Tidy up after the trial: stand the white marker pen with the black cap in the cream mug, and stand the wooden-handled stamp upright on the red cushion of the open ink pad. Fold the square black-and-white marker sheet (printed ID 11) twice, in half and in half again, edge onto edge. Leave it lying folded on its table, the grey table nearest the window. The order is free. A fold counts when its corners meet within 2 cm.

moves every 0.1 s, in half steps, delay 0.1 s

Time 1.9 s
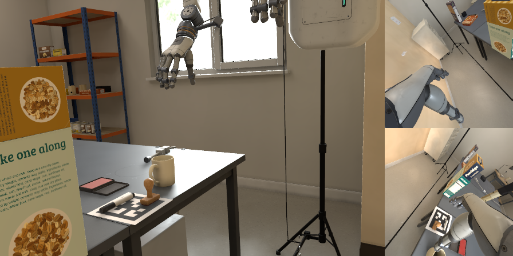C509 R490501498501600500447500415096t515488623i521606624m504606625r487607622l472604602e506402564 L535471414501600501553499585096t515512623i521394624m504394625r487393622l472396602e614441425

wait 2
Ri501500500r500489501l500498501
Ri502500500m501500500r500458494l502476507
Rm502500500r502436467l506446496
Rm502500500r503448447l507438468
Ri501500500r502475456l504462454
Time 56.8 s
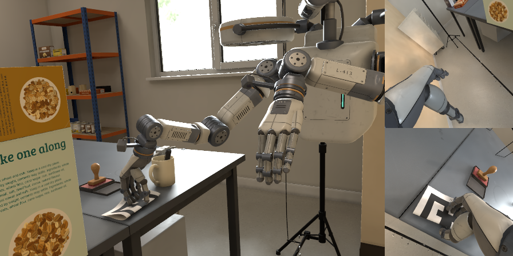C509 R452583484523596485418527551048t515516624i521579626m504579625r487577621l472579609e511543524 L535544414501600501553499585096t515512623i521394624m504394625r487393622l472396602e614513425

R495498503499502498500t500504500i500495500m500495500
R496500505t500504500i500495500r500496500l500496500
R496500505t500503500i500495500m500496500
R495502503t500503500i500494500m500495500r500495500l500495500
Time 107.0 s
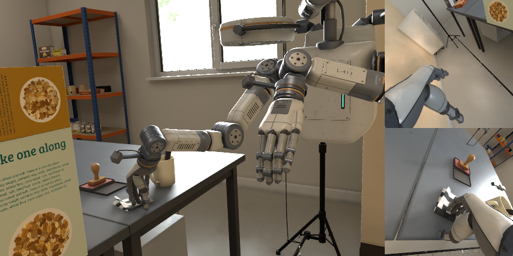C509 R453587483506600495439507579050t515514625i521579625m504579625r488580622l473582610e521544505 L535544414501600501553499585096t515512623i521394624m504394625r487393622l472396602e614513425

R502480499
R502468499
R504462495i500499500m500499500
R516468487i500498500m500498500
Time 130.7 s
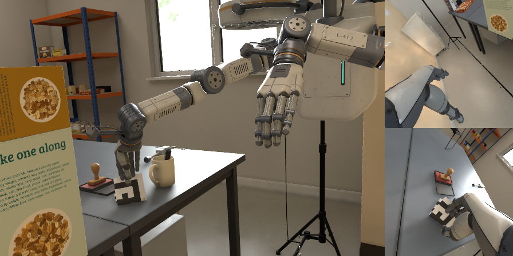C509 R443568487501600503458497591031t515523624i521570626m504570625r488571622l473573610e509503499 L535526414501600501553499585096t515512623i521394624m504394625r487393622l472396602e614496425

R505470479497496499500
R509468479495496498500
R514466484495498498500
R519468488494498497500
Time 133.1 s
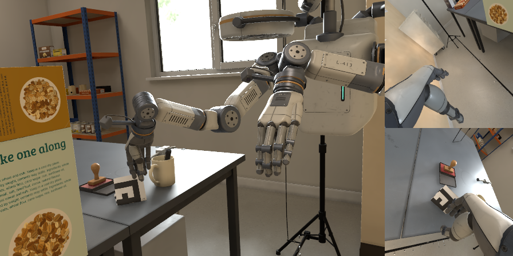C509 R454567481507599492453510588031t515523624i521570626m504570625r488571622l473573610e518532499 L535542415501600501553499585096t515512623i521394624m504394625r487393622l472396602e615510425

R500538500e500538500 L499538498e500540500
R500538500e500538500 L500536500e500538500
R500536500e500538500 L500536500e500538500
R500534500e497536499 L500534500e500536500
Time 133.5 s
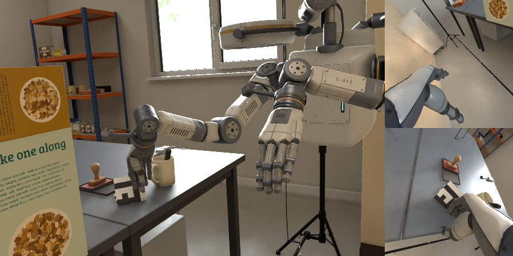C509 R454575481507599492453510588031t515523624i521570626m504570625r488571622l473573610e518541499 L535550415501600501553499585096t515512623i521394624m504394625r487393622l472396602e615519425

R500526500e497534499 L500526500e499532498
Re497520499 L500512500
hold
hold
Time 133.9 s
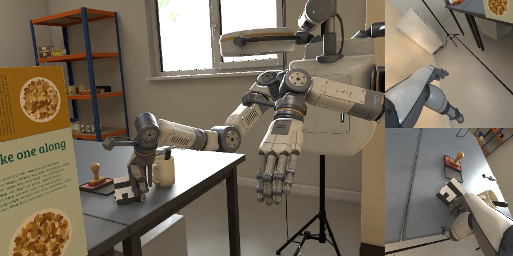C509 R454578481507599492453510588031t515523624i521570626m504570625r488571622l473573610e518546499 L535553414501600501553499585096t515512623i521394624m504394625r487393622l472396602e614523425

hold
hold
R482500514499506498500
R463496528496512497500
R452494539497514499500
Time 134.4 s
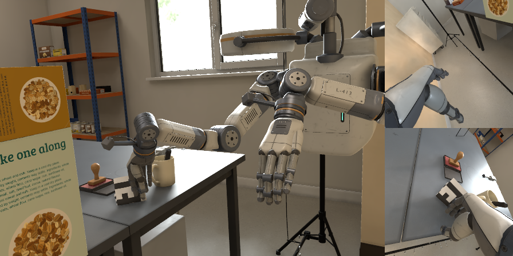C509 R451578483507599492456511589031t515523624i521570626m504570625r488571622l473573610e515542500 L535554414501600501553499585096t515512623i521394624m504394625r487393622l472396602e614523425

R455496539497514499500
R467504540
R479512538
R488522533
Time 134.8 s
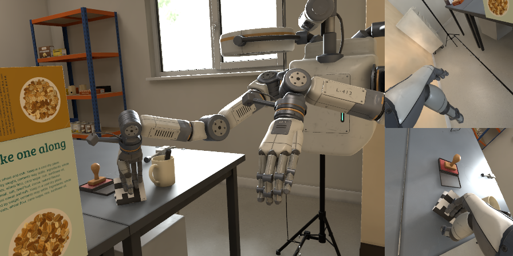C509 R443578491508599489463513592031t515523624i521570626m504570625r488571622l473573610e509538504 L535554414501600501553499585096t515512623i521394624m504394625r487393622l472396602e614523425

R492526527
R492526520
R496526514
R498526510
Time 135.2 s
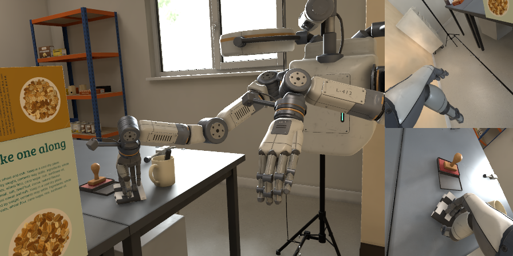C509 R441584497508599489463513592031t515523624i521570626m504570625r488571622l473573610e509541507 L535554414501600501553499585096t515512623i521394624m504394625r487393622l472396602e614523425

R499524507
R498514505
hold
R503506496500496500500
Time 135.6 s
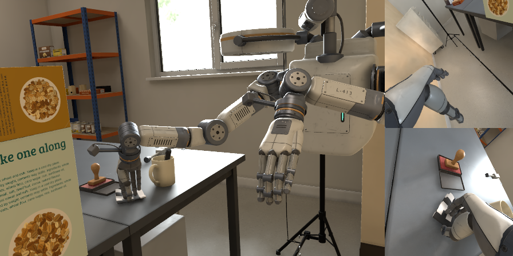C509 R441587498507599489463513592030t515523624i521568625m504570625r488571622l473573610e509541507 L535553414501600501553499585096t515512623i521394624m504394625r487393622l472396602e614523425

R506506495500490500500i500503500
R509506491499484498500i500503500
R511506487499480498500i500503500
R513504486500478500500
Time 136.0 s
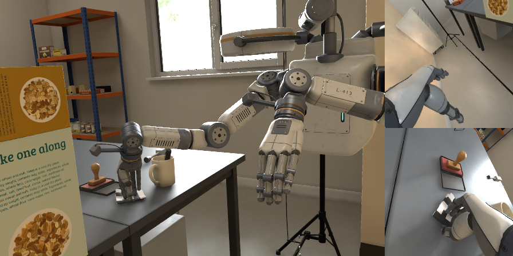C509 R442587497508599490455512589031t515524624i521570625m504570625r488571622l473573610e512546508 L535554414501600501553499585096t515512623i521394624m504394625r487393622l472396602e614523425

R515504485499476498500i501502501
R513504486499476498500
R513506486501476497500
R513506486501478497500i500500501
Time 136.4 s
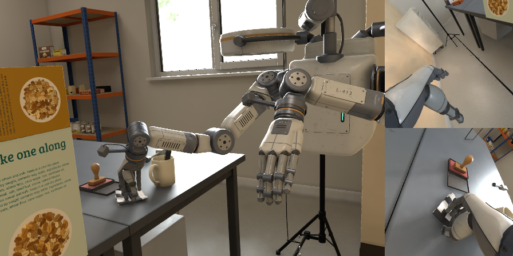C509 R444587495509599492441512580032t515524624i521572625m504570625r488571622l473573610e515551509 L535554414501600501553499585096t515512623i521394624m504394625r487393622l472396602e614523425

R513506486499478498500i500499500
R512506489499482498500i500499500
R509506491499486498500i500499500
hold
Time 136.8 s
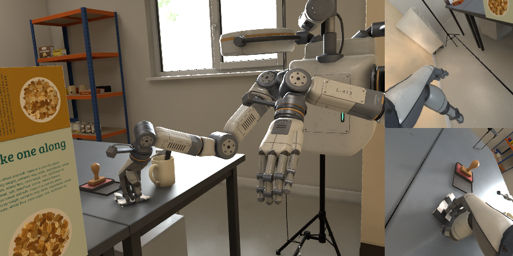C509 R446587493510599493430512571032t515524624i521571626m504570625r488571622l473573610e517554510 L535554414501600501553499585096t515512623i521394624m504394625r487393622l472396602e614523425

hold
R504506498
hold
Rt500498500i500502500m500502500r500502500l500502500
R503506496503504501500
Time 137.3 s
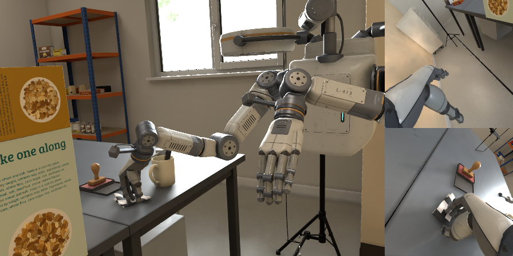C509 R446587493510599493429512569032t515523624i521571626m504570625r488571622l473573610e517554510 L535554414501600501553499585096t515512623i521394624m504394625r487393622l472396602e614523425

R503506494506510503500
R503508494510514506500
R503508494512514510500i499502500
R503510494515510512500
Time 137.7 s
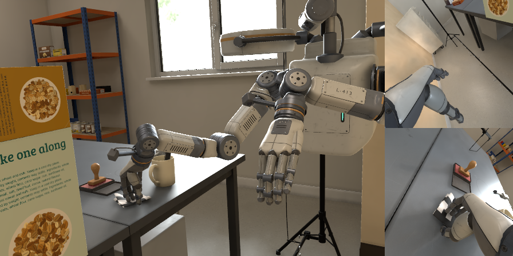C509 R447587492504600499435503576035t515522624i521571625m504572625r488572622l473575610e518553508 L535554414501600501553499585096t515512623i521394624m504394625r487393622l472396602e614523425

R503510494515506512500
Ri500502500
hold
Rt501499501i501499500
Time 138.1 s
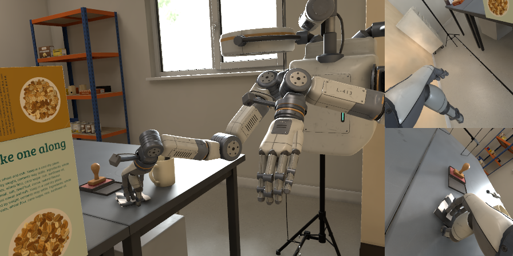C509 R447587491498600505437495577035t514522624i521573625m504572625r488573622l473575610e519554507 L535554414501600501553499585096t515512623i521394624m504394625r487393622l472396602e614523425

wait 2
Rt502499501
hold
Rt502498501
R500508500498500496500
R502508499495500496500t501502500i500499500r500494500l500494500
R503508496498500496500t501507499i500497500m500498500
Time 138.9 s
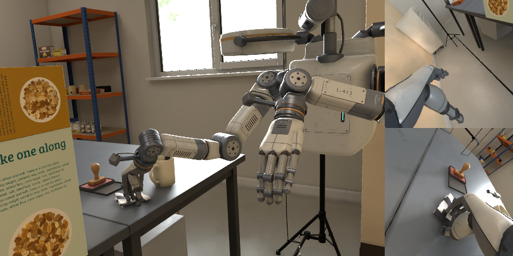C509 R446587491500600504437497578034t514522625i521572625m504572625r488572622l473575610e519554507 L535554414501600501553499585096t515512623i521394624m504394625r487393622l472396602e614523425

R506508495t502511497i500495499m500497499
R505506493t502513497i500493499m500496499l500497500
R505506493t501508498i500496499r500498500
R507504492503500501500t500507499i499495499m500498500
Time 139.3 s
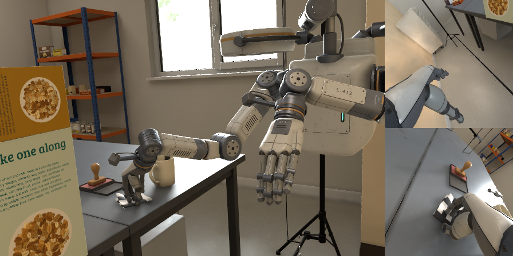C509 R447588490501600503437498578021t516532623i521568625m504569624r488567622l473568610e519553506 L535554414501600501553499585096t515512623i521394624m504394625r487393622l472396602e614523425

R507504492m500498500l500498500
R507504492i500495499r500498500
R506504495500500500500t501505499i500495500m500498500l500498500
Rt501505499m500498500r500498500l500498500
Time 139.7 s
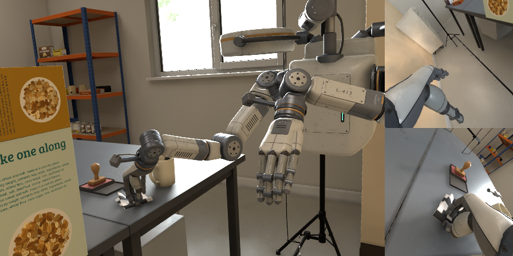C509 R448588489500600504437497578015t515536622i521566624m504566624r488564622l473566610e520554506 L535554414501600501553499585096t515512623i521394624m504394625r487393622l472396602e614523425

Ri500495499m500498500r500498500l500498500
Rt501506499i500494499m500498500r500497500l500498500
Rt501506498m500498500l500498500
Ri500495499m500498500l500498500
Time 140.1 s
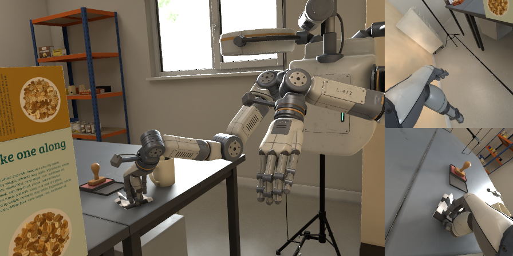C509 R449588489499600504437496578010t516539622i521563625m504563624r488561622l472563610e520554506 L535554414501600501553499585096t515512623i521394624m504394625r487393622l472396602e614523425

Rt501505499i500494499m500498500r500498500l500498500
R502504499t500503499i500496499m500499500r500499500l500499500
R502502499t500495501i500502500m500504501r500505500l500505500
R502498499t499485502i500509501m500509501r500512500l500512500
R504494498t499478502i500515501m500514501l501513500
R507486492t500485501i500511500m500508500r500510500l500510499
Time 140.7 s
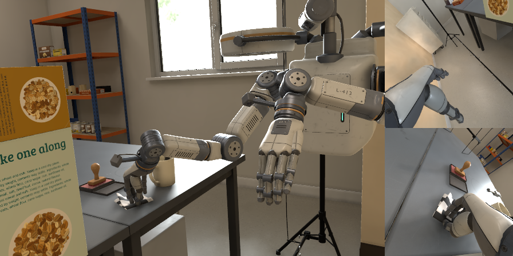C509 R449587489500600504437497578022t515531623i521567625m504568625r488568622l472570610e520554506 L535554414501600501553499585096t515512623i521394624m504394625r487393622l472396602e614523425

R511476487t500487501i500511500m500509500r500510500l500510499
R520468483497500499500i500505500m500505500
R534468478493500495500
R546470476491498491500
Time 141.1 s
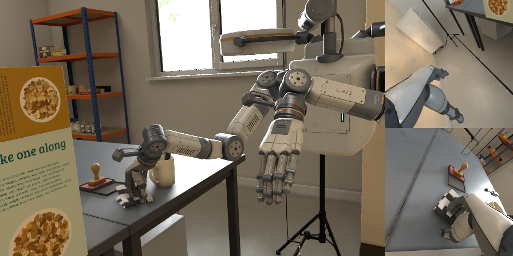C509 R452582486501600503437498578049t515515625i521579625m504579625r488579622l472581609e521554503 L535554414501600501553499585096t515512623i521394624m504394625r487393622l472396602e614523425

R557476475487496489500
R554480478487496489500e530512480
R545486483491496491500e534506471
R528490490495498494500e527500474
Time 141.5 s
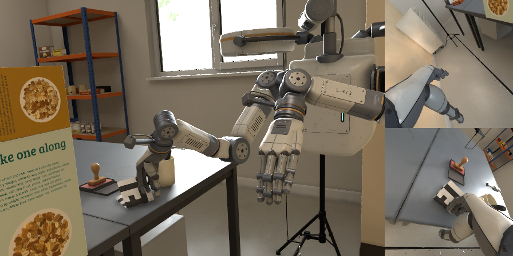C509 R464577481508600494435510576050t515514625i521579625m504579625r488579622l472582609e528556499 L535554414501600501553499585096t515512623i521394624m504394625r487393622l472396602e614523425

R513496495e513498486
Re503498496
hold
hold
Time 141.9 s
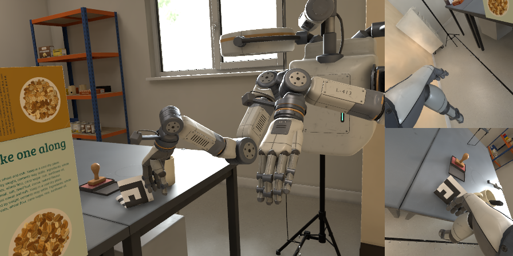C509 R467576480510599493435512575050t515514625i521579625m504579625r488579622l472582609e529555497 L535554414501600501553499585096t515512623i521394624m504394625r487393622l472396602e614523425

R474502507500510500500t500508500i500489500m500489500r500494500l500494500
R448502514500520500500
R431502518499526498500t500508500i500495500m500495500l500494500
R427504520500528500500t500502500i500499500m500499500r500494500l500494500
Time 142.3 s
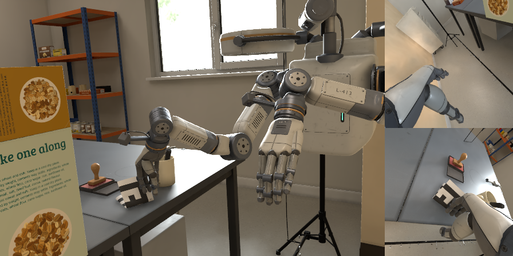C509 R457576482510599491445513583033t515521625i521570626m504570625r488574622l472576609e522549497 L535554414501600501553499585096t515512623i521394624m504394625r487393622l472396602e614523425

R440508527498520501500t500502500i500499500m500499500
R457514534498510501500i500499500m500499500
R470520534t500502500i500498500
R482526530t500502500m500499500
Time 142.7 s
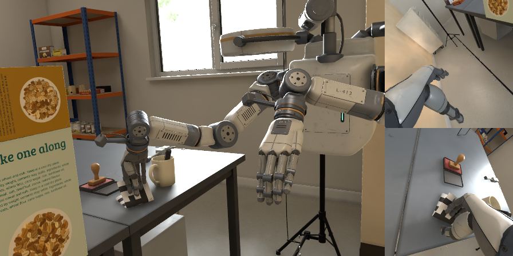C509 R447579488509599490454513588031t515523625i521570626m504570625r488569622l472572609e515542500 L535554414501600501553499585096t515512623i521394624m504394625r487393622l472396602e614523425

R487530523501500502500
R490528515
R495528512
R497526508
